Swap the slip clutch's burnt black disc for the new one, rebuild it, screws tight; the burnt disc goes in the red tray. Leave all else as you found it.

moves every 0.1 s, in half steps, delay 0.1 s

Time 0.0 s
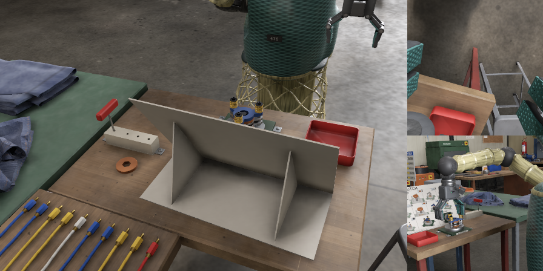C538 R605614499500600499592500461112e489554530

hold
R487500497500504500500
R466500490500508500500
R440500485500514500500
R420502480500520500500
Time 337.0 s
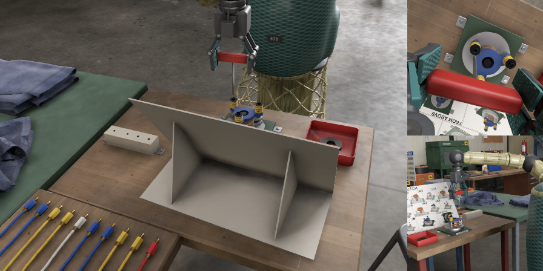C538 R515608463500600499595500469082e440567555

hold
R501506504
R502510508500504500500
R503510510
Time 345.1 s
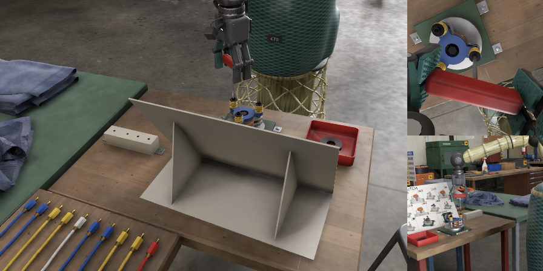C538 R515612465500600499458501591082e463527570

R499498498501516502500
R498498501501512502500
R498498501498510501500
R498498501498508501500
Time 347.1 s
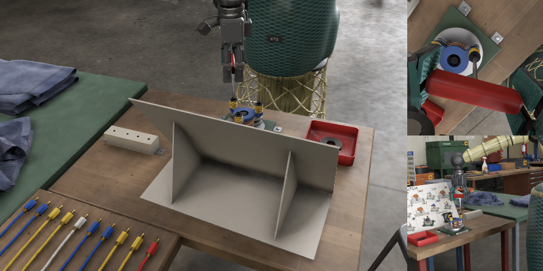C538 R515612465500600499503501600082e471521571

R499498498500518500500
R500498500498518501500
R498498501498520501500
R498498501498520501500
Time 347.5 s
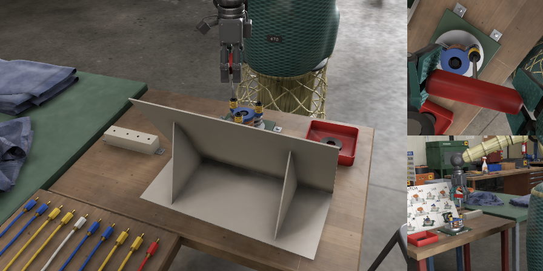C538 R515612465500600500516500599082e473520572

R498498499498520501500
R500498500498520501500
R500498500498520501500
R500498500498520501500e498498501
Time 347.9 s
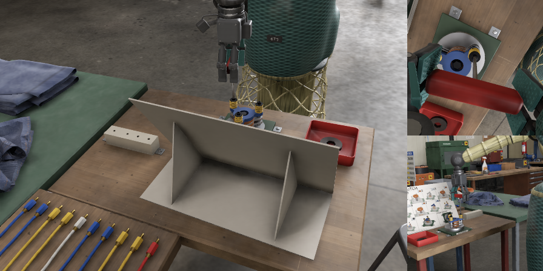C538 R515612465500600500529500596083e475518572

R500498500498520501500
R500500500500496500500e506498500
Re508498500
hold
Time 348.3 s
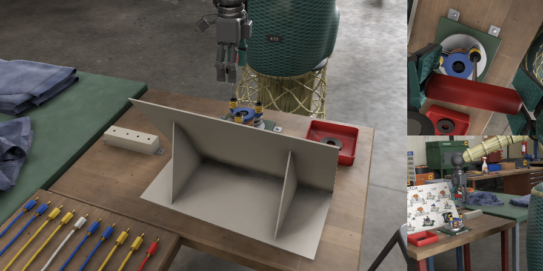C538 R515612465500600499531501595082e475518572

R500500500
hold
hold
R500500500500504500500e493504498
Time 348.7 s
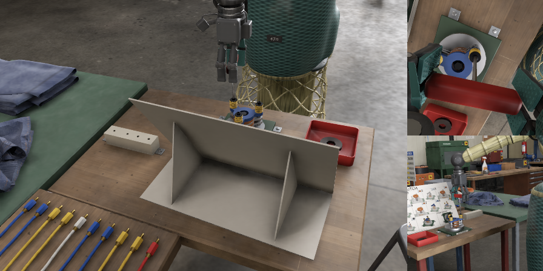C538 R515612465500600499531501595082e475518572

R500500500500508500500e487508497
R500500500500510500500e485510498
R500500500500510500500e487510497
hold
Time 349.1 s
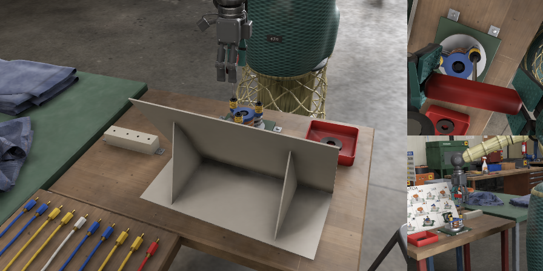C538 R515612465499600499535501594082e472520571

hold
R500500500500496500500
R500498500500486500500
R500494500500488500500
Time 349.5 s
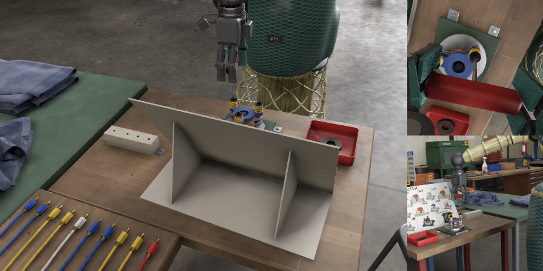C538 R515612465499600499532501595082e471521571

R502490499500494500500
R504478501500490500500
R506472500500476500500
R507480496500450500500
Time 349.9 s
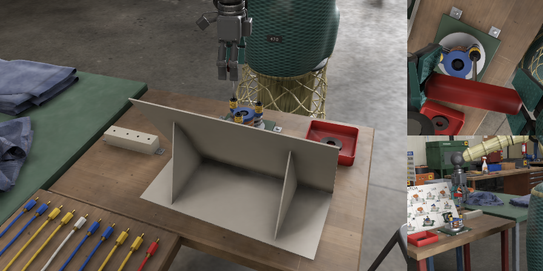C538 R516608465500600499520501598082e470521572

R511494493502424499500
R512500492502406499500
R515500494500398500500
R515500494500394500500
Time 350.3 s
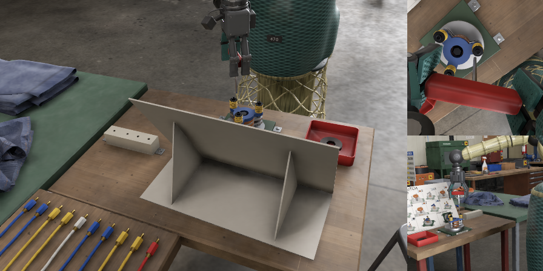C538 R518607464500600500454500589082e462530567

R515500494500394500500
R516500491500394500500
R517498493500394500500
R515500494502394499500
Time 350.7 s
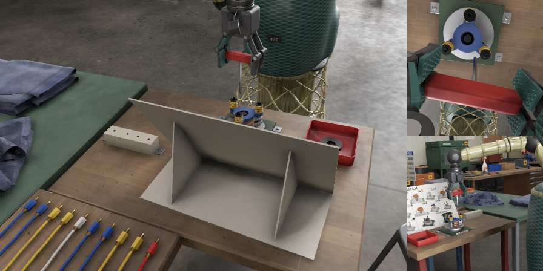C538 R522607462500600499404500527082e456539562

R514500492502394499500
R516500491500394500500
R517500493500394500500
R515500494500394500500
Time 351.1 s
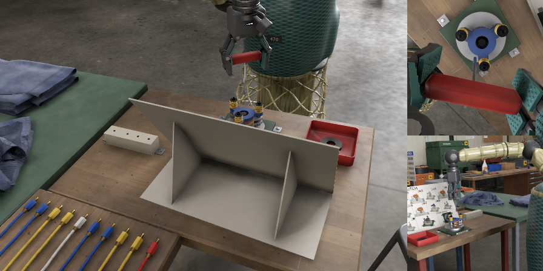C538 R524607461499600499410499457082e453549556

R515500494500394500500
R515498494500394500500
R517498493500396500500
R516500491500394500500
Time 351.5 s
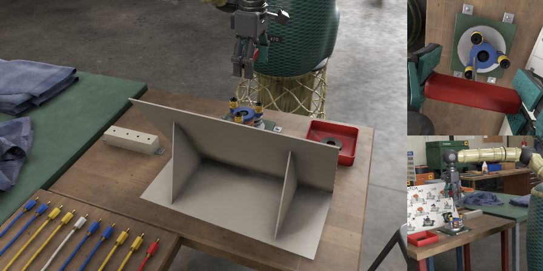C538 R528606459500600499479499402082e451557551

R514500492500394500500
R515500494501396502500
R515500496501400502500
R513500494500416500500
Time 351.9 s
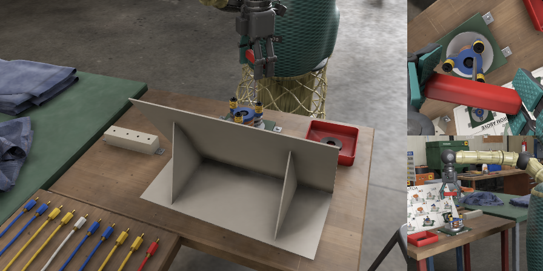C538 R531606458500600499547499412082e451564546

R509502495500436500500
R506510498500462500500
R504518499500482500500
R500514500
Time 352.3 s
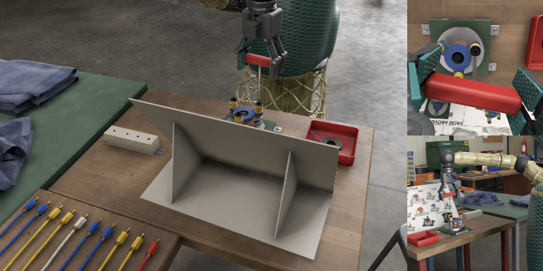C538 R532608457500600499579499438082e451567544

R500504500
hold
hold
R501500504500482500500
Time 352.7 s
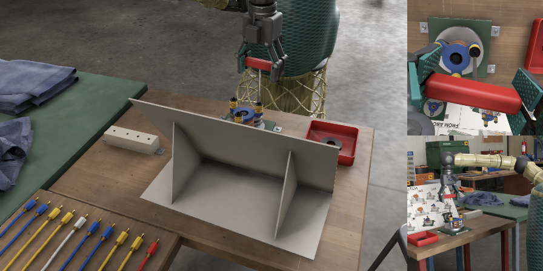C538 R532609457500600499579499439082e451568544

R500502508500466500500
R501502510500464500500
R502504508500470500500
R503504503502482499500
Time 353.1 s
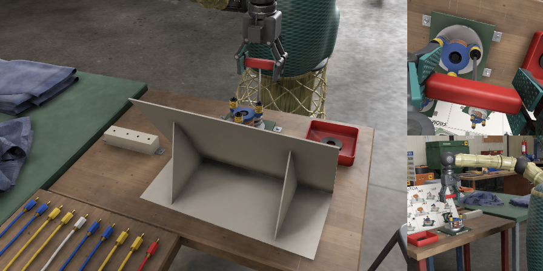C538 R532610458500600499591499458082e450570544

hold
R502502499
R500502500
R500502500
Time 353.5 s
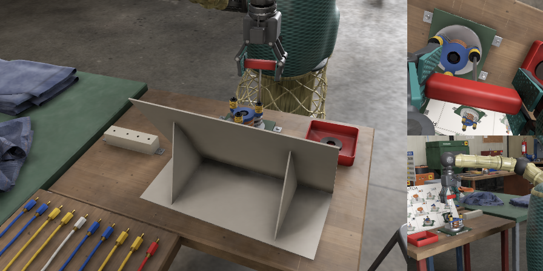C538 R533611458500600500593500463082e450570543

R499502498
R500504500
R502504499
hold
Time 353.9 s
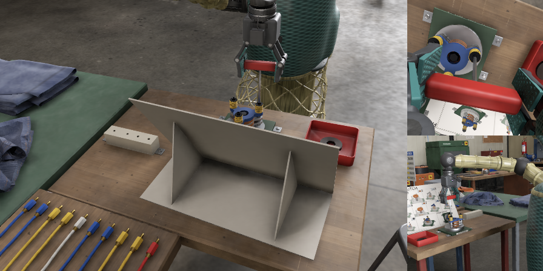C538 R533612458500600499593500463082e450571543

hold
R502500501498542501500
R502500499498584501500
R502500499500596500500e505478509
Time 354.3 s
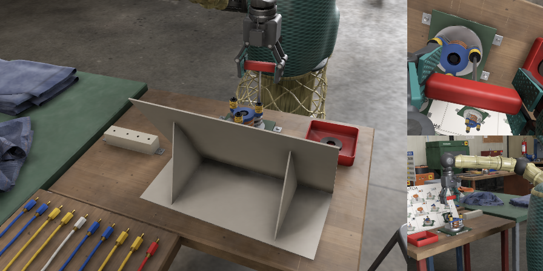C538 R533612458500600499577499436082e450568544

R502500499500598500500
R500500500500598500500
R500500500500600500500
R499500498501600502500
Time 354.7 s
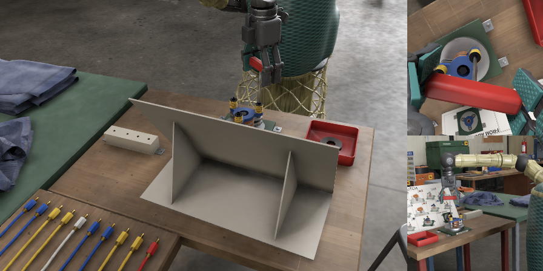C538 R533612458501600499522498402082e452562546

R499500498502598501500
R500500500500600500500
R500500500500600500500
R500500500500600500500
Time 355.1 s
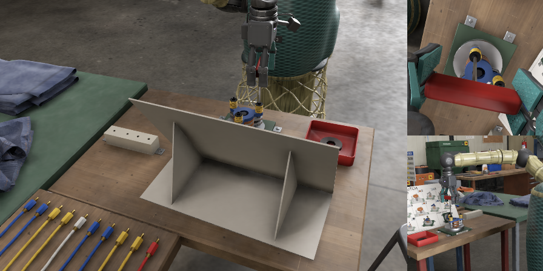C538 R533612457500600498449499414082e455554549

R499500498502594499500
R500500500501564502500
R500500500501534502500
R500500500500522500500e502498499
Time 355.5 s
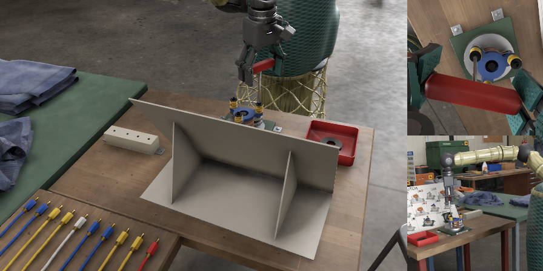C538 R533612457500600499411500455082e458549551

R500500500500520500500
R500500500500520500500
R500500500501520502500
R500500500501520502500
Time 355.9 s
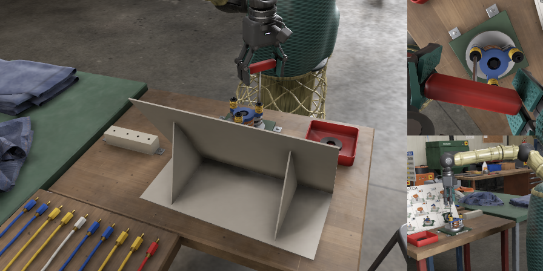C538 R533612457500600499405500469082e459548551

R500500500500520500500
R501500502499520502500
R501500502501520502500
R500500500501520502500
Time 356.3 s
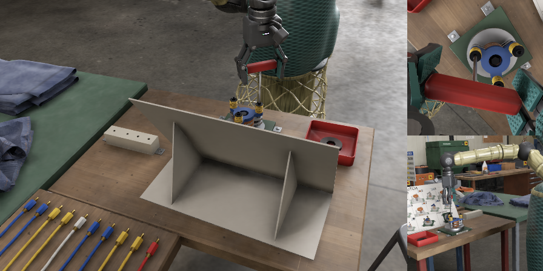C538 R533612457500600499402500482082e460546552

R500500500500520500500
R500500500500520500500
R500500500501520502500
R500500500501520502500
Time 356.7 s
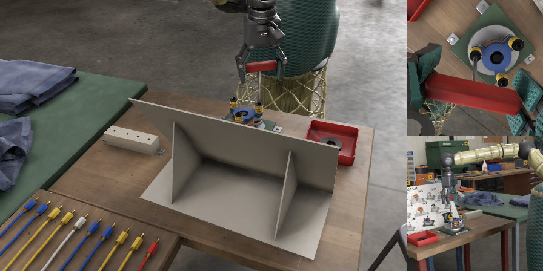C538 R533612457501600500400501498082e461545552

R500500500499520502500
R500500500499520502500
R500500500501520502500
R500500500501520502500
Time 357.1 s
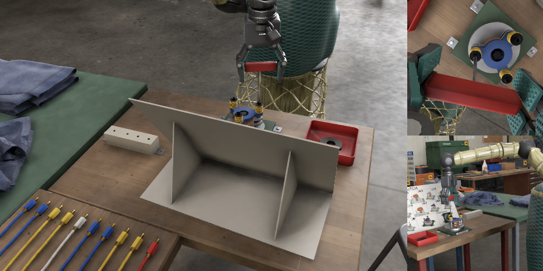C538 R533612457500600499401500512082e462543553

R498500501500520500500
R498500501501520502500
R500500500501520502500
R500500500499520502500
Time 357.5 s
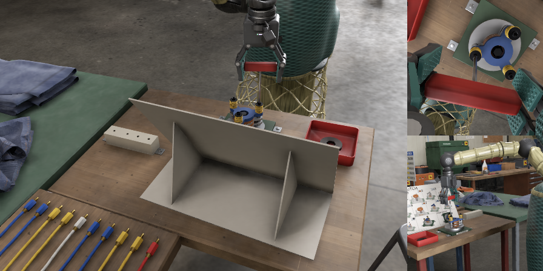C538 R533612457501600500403501524082e463542554

R500500500499520502500
R498500501501520502500
R498500501501520502500
R498500501501520502500
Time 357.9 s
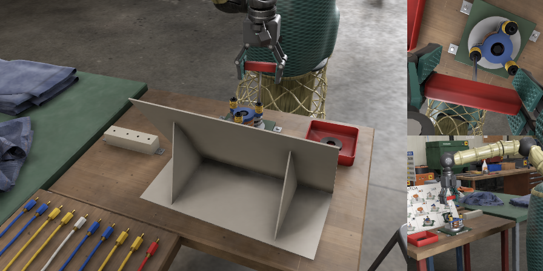C538 R533612457501600499407501537082e464540555

R500500500501520502500
R500500500501520502500
R498500501501520502500
R498500501501522502500
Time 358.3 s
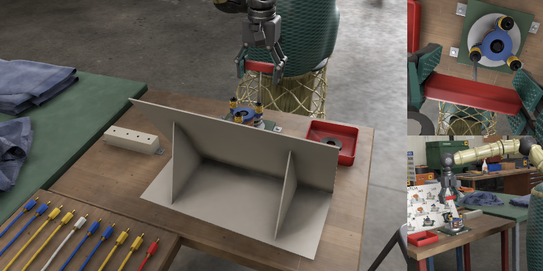C538 R533612457501600499413501549082e465538555

R498500501501522502500
R500500500501520504500
R500500500501520504500
R498500501501520502500
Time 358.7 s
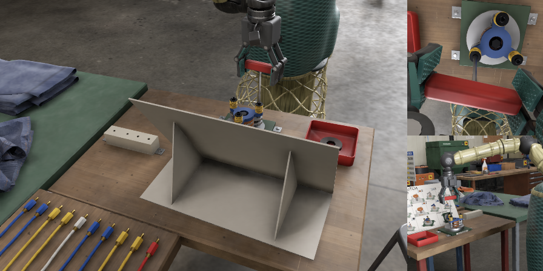C538 R533612457501600499421501561082e466536556

R498500501502520501500
R498500501502520501500
R498500501501520502500
R499500502501520502500
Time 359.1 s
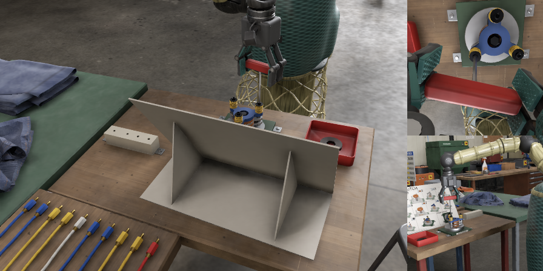C538 R532612457501600499431502573082e467535557

R500500500502520501500
R500500500502516501500
R498498501502510501500
R498498501501508502500
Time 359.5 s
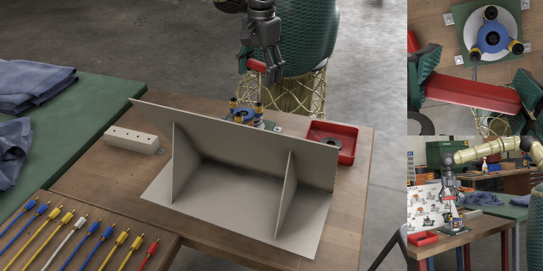C538 R532612457501600499439502579082e469534557

R498498501501508502500
R501498502502508501500
R500498500502510501500
R498498501502514501500
